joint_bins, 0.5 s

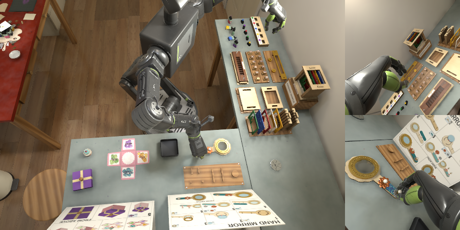R joints -48 127 8 127 35 -54 128, 403 -369 839, -1 1 -100, 82 -57 -1, 4, tips 15 36 125, 24 57 127, 6 52 125, -10 43 56, -22 42 51. L joints 102 64 -66 117 77 -102 60, 442 291 1137, 0 0 -100, -98 -22 0, 20, tips 15 -29 125, 24 -65 125, 6 -64 125, -10 -40 66, -22 -39 59. Torso joints 391. Base. Camera 425 -718 1940, -20 38 -90, 87 49 1

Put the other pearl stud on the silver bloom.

124 127 130 127 126 127 130 0 128 129 127 128 127 127 128 126 127 128 128 128 128 128 128 128 128 128 128 128 128 128 53 128 128 128 128 128 128 128 128 128 128 128 128 128 128 128 128 128 128 128
